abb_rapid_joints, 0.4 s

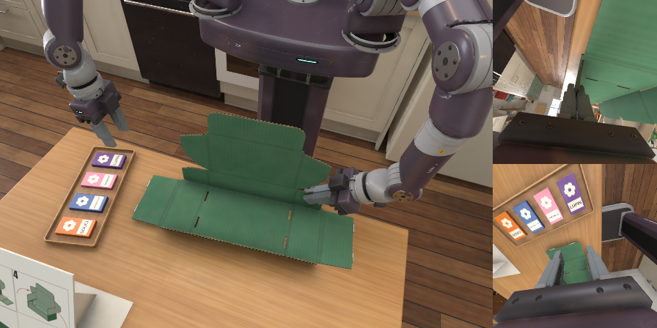R joints 26 31 33 94 19 28 -133, 396 -312 163, -1 18 -98, -100 0 1, 44. L joints 27 62 31 92 -115 -46 2, 330 163 55, -3 -74 -67, 99 6 -10, 6. Torso joints 865. Base. Camera 813 163 741, -59 -21 -78, -35 94 1
T_ROB_R: MoveAbsJ [25.8,31.1,33.1,93.9,19.2,28.0,-133.3], vmax, fine, tool0;
T_ROB_R: g_MoveTo 44.1;
T_ROB_L: MoveAbsJ [26.9,62.2,30.8,92.1,-114.8,-45.5,1.7], vmax, fine, tool0;
T_ROB_L: g_MoveTo 6.4;
Set_torso [864.8];
Set_base [0.0,0.0,0.0];

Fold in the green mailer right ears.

T_ROB_R: MoveAbsJ [25.8,31.3,33.1,93.8,19.1,28.1,-133.2], vmax, fine, tool0;
T_ROB_L: MoveAbsJ [33.7,56.6,44.1,93.2,-97.5,-46.0,-35.2], vmax, fine, tool0;
T_ROB_L: g_MoveTo 1.4;
